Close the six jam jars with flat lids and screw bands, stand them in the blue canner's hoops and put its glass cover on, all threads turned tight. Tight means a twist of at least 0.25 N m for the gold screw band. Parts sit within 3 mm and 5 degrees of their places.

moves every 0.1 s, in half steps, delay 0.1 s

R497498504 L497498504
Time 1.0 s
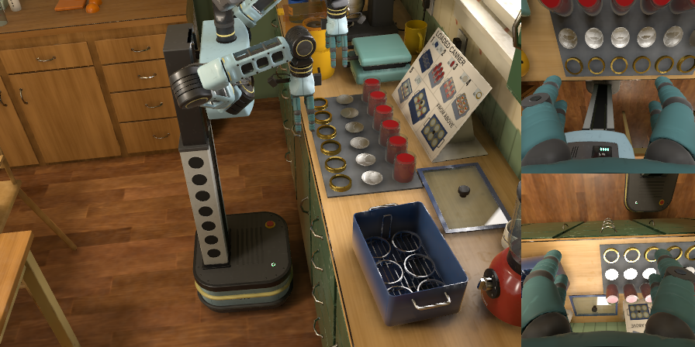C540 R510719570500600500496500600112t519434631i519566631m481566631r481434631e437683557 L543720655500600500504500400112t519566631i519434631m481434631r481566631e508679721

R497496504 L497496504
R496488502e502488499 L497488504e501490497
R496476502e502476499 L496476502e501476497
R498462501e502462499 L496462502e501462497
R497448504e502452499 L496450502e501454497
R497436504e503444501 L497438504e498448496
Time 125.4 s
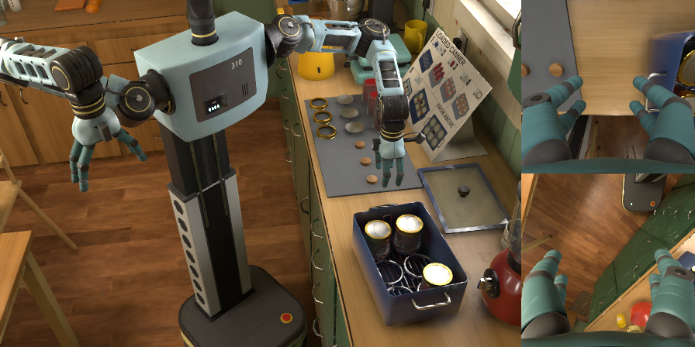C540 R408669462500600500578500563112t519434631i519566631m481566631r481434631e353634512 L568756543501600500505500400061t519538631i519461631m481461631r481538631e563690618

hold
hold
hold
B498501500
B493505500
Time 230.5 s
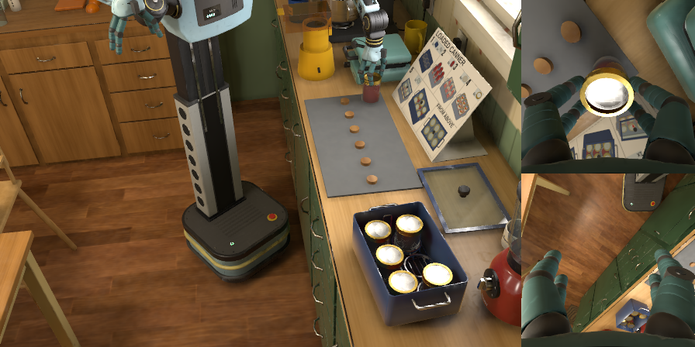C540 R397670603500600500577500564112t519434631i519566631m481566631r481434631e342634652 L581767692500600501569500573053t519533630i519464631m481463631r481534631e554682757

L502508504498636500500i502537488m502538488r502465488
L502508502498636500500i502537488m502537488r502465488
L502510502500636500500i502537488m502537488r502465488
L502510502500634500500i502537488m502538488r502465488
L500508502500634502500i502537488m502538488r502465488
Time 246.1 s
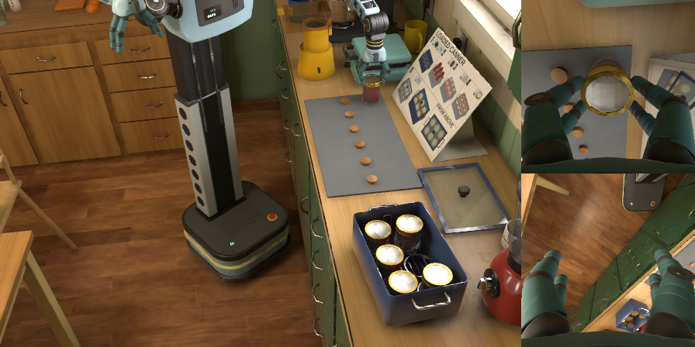C540 R397669603500600500577500564112t519434631i519566631m481566631r481434631e342634652 L581769692500600500600500491055t519535631i519464631m481464631r481535631e552689759

L498514502500624500500
L500516502500622500500
L500516502500622500500e502498494
L500516502500622500500
L500516504500624500500
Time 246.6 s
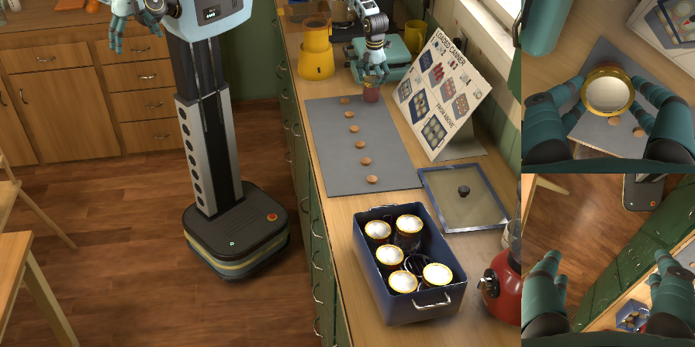C540 R397669603500600500577500564112t519434631i519566631m481566631r481434631e342634652 L581769692500600500555500416055t519535631i519464631m481465631r481535631e552689758

L500516504500624500500
L500516502500624500500
L500516502500616500500
L500516502500582500500
L502516502500544500500
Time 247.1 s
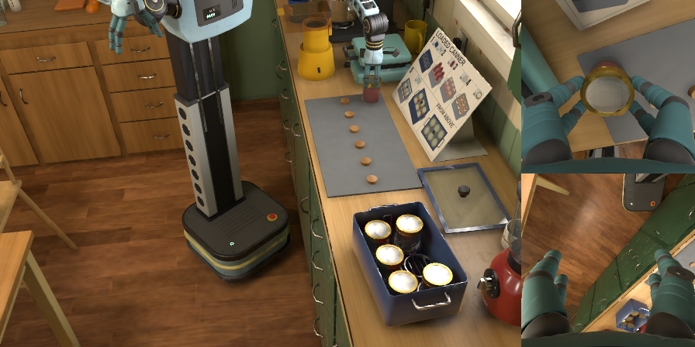C540 R397669603500600500577500564112t519434631i519566631m481566631r481434631e342634652 L581770692500600500465500406055t519535631i519464631m481464631r481535631e553689758

hold
hold
hold
hold
L502518502500518502500
L502522502500546502500
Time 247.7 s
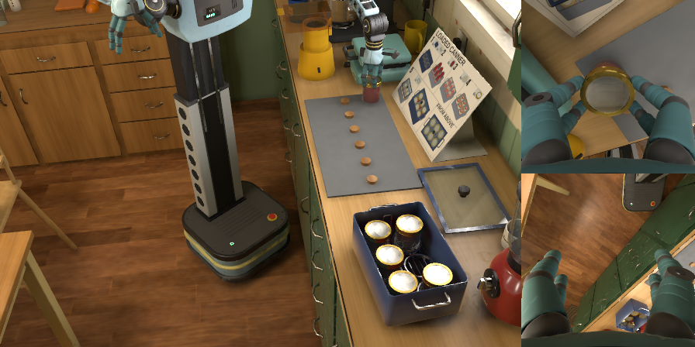C540 R397669603500600500577500564112t519434631i519566631m481566631r481434631e342634652 L581770692500600500459500409055t519535630i519464631m481464631r481535631e553689758

L502524502500574500500
L500526502500588500500
L502528502500594500500
L502528504502594502500
L504528504502594502500
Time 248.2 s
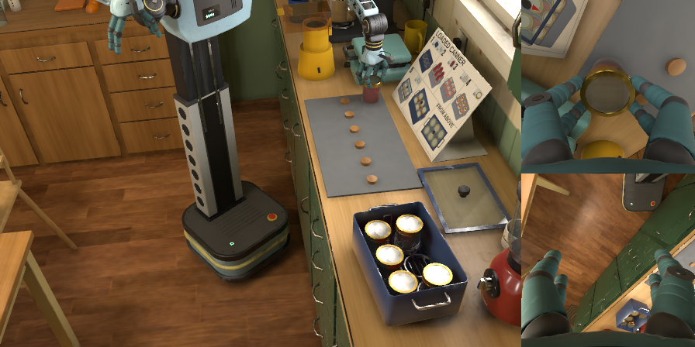C540 R396670603500600500577500564112t519434631i519566631m481566631r481434631e342634652 L581770692501600500418500442055t520534630i519463631m481465631r481535631e553689757

L504530504502594502500
L504530504500596500500
L504530504500596500500
L504530504502596500500
L504530504502596502500
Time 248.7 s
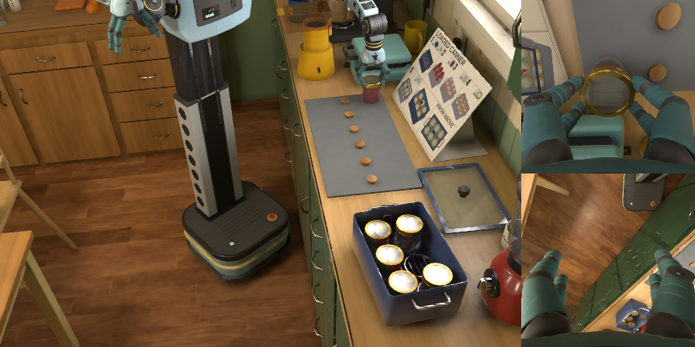C540 R396670603500600500577500564112t519434631i519566631m481566631r481434631e342634652 L581770692501600499401501513055t520534630i519463631m481465631r481535631e553689757

L504530504502596502500
L504530504502596502500
L504530504502594500500
L504530504502594500500
L504530504502578500500
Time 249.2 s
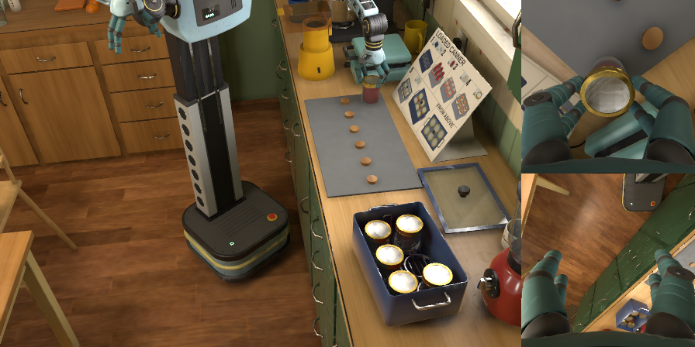C540 R396669603500600500577500564112t519434631i519566631m481566631r481434631e342634652 L581770692501600500426501568055t520534630i519463631m481465631r481535631e553689757

L504530504502550502500
L504530504502524502500
hold
hold
hold
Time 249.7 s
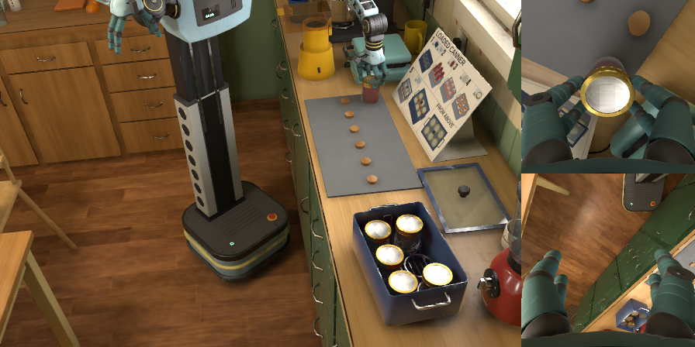C540 R396669603500600500577500564112t519434631i519566631m481566631r481434631e342634652 L581770692500600500448500585055t520534630i519463631m481465631r481535631e553689757

L498492496500492500500
L493454485498478498500
L487428461499448492500
L481410440497422488500
L472410429499402484500
L468420427500392482500
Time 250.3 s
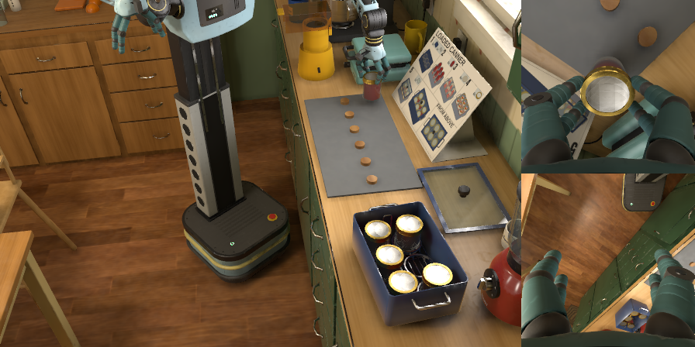C540 R399669603499600500577500564112t519434631i519566631m481566631r481434631e343634652 L580762687504600500429503570055t520534630i519463631m481464631r481535631e553687757

L472430427504390482500
L478440430505388484500e510496408
L482444430509390485500
L482446432511390487500
L480442432513390487500
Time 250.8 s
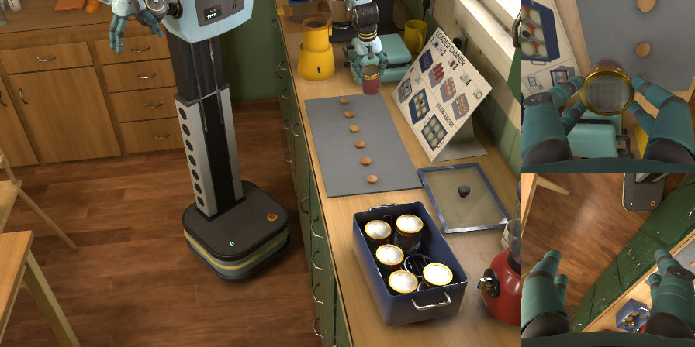C540 R398669603500600500577500564112t519434631i519566631m481566631r481434631e342634652 L575747671512599510401512498055t520534630i519463631m481464631r481535631e555686741

L476440430513392489500
L474438428515398493500
L476440428514408495500e464460379
L479446438510430497500e466450399
L486456453506450497500
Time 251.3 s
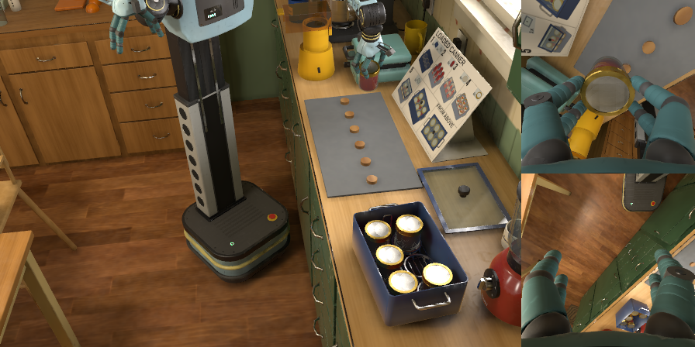C540 R398669603500600500577500564112t519434631i519566631m481566631r481434631e342634652 L571735656503596528431522431055t520534630i519463631m481464631r481535631e551683716

L492470473
L495484492502488498500
L498494502
hold
hold
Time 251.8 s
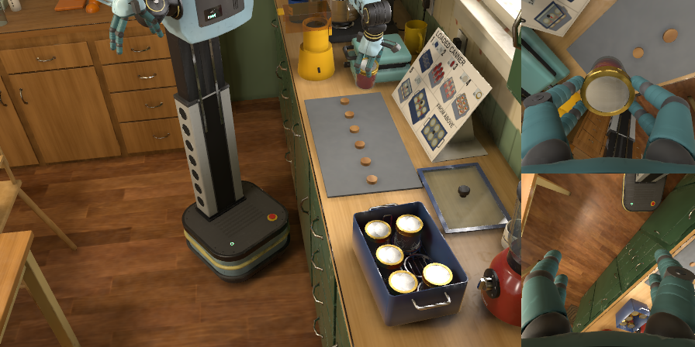C540 R398669603500600500577500564112t519434631i519566631m481566631r481434631e342635652 L569730650498595531448525418055t520534630i519463631m481464631r481535631e547678707

Li500536489
hold
hold
hold
hold
B501499500
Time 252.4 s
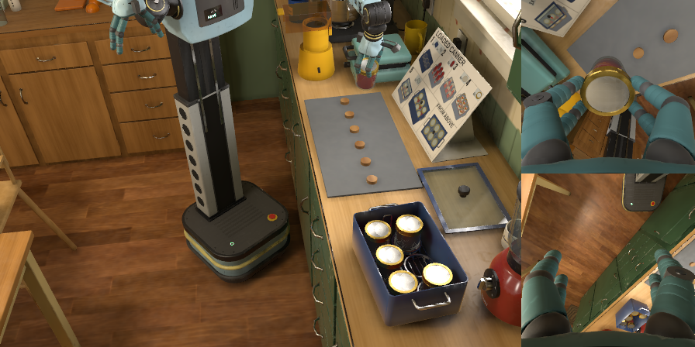C540 R398669603500600500577500564112t519434631i519566631m481566631r481434631e342635652 L569730650498595531448526418055t520534630i519463631m481464631r481535631e547678707

B505497500
B510493500
B516488500
B522484500
B528480500
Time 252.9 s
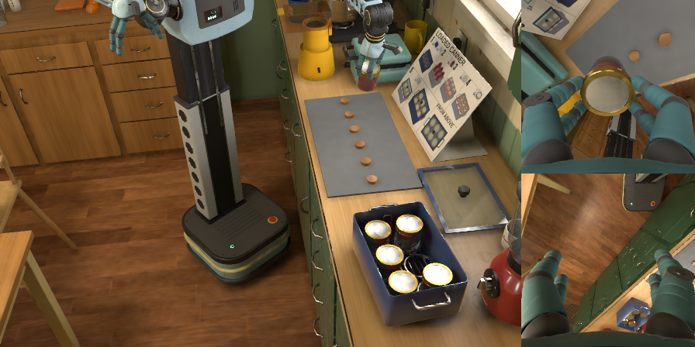C540 R398669596500600500577500564112t519434631i519566631m481566631r481434631e343634644 L570730643498595531448525418055t520534630i519463631m481464631r481535631e548678698

B532477500
B537473500
B541470500
B546468500
B549465500
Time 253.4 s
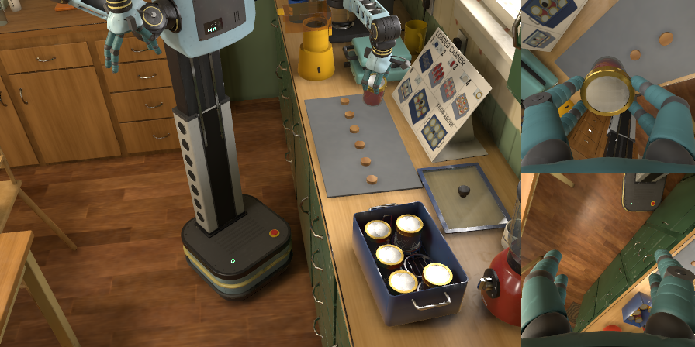C540 R400669574500600500577500564112t519434631i519566631m481566631r481434631e344634626 L571730621498595531448525418055t520534630i519463631m481464631r481535631e549678680

B552463500
B555460500
B558459500
B559457500
B560457500
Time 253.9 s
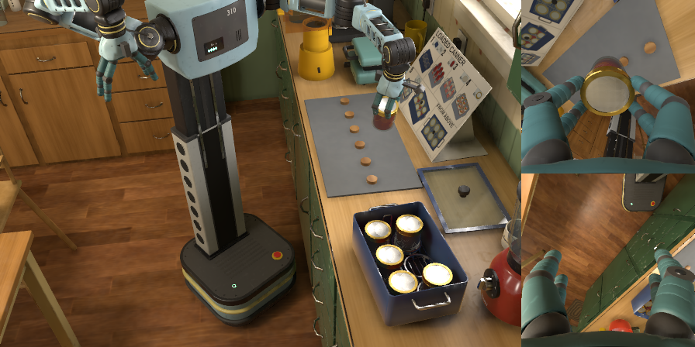C540 R402669539500600500577500564112t519434631i519566631m481566631r481434631e347634592 L573730586498595531448526418055t520534630i519463631m481464631r481535631e551678646

B561456500
B561456500
B561457500
B560458500
B558458500
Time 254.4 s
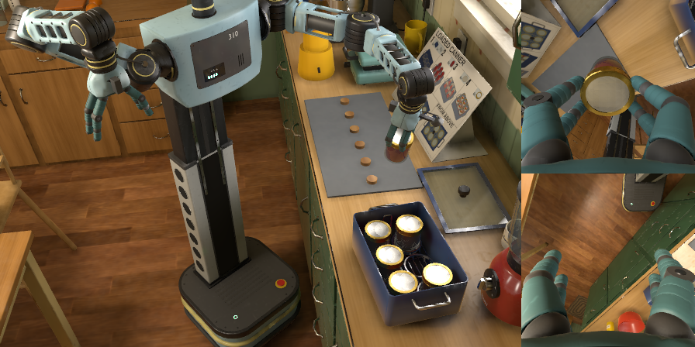C540 R405670496500600500577500564112t519434631i519566631m481566631r481434631e350635546 L576730543498595531448526418055t520534630i519463631m481464631r481535631e555678600

B556459500
B554461500
B551464500
B547466500
B543469500
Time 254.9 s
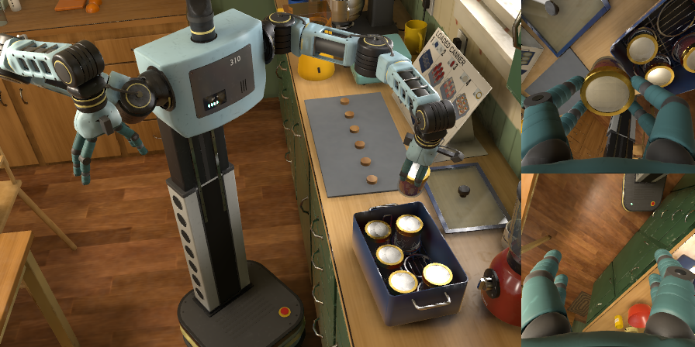C540 R407670465500600500577500564112t519434631i519566631m481566631r481434631e352635518 L578730512498595531448526418055t520534630i519463631m481464631r481535631e557678572

B539472500
B535475500
B530479500
B525483500
B519486500
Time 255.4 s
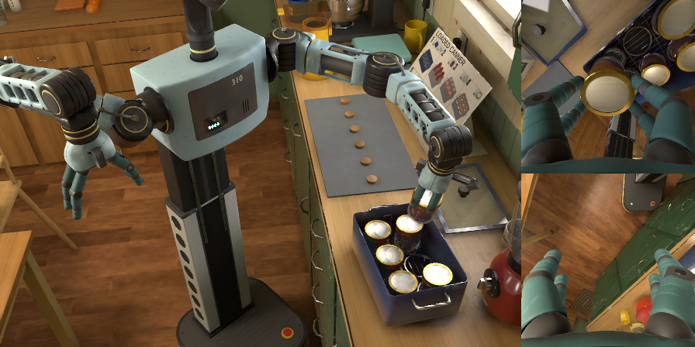C540 R409670442500600500577500564112t519434631i519566631m481566631r481434631e353635494 L580730489498595531448526418055t520534630i519463631m481464631r481535631e559678548

B513490501
B508494501
hold
hold
hold
